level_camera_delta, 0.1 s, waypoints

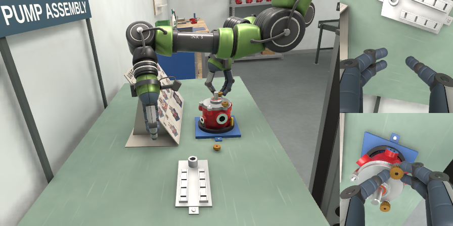R 161 342 910, 0 100 0, 93 0 37, 15, tips 0 -18 144, 12 14 146, -12 13 146. L -72 317 597, 0 100 0, 12 0 -99, 30, tips 0 24 145, 12 -23 147, -12 -23 146. Base. Camera 1319, -4 41 91, 100 9 0

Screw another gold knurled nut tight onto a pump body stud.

R500500501500551500485t500508497i500490497m500492497 L500500500t500500500i500500500m500500500 B500500500
